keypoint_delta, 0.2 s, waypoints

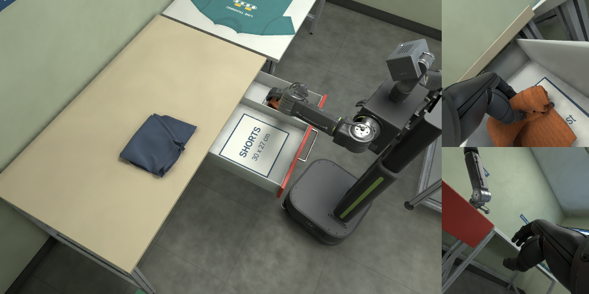R 799 1392 1098, -61 58 54, -43 -82 39, 34, tips 13 16 105, 18 63 105, 3 63 105, -10 63 102, -23 65 92. L 353 1441 1192, -19 98 10, 87 21 -45, 12, tips 11 -17 105, 17 -42 105, 4 -41 107, -11 -41 103, -23 -59 91. Base. Camera 2158, 4 86 52, 100 -5 0

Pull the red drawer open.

R500500500498496502501504498t500500500i500500500r500500500l500500500 L511505494473494514494496503t503480496i499510496m500507496r501502499l500500500 B500500500
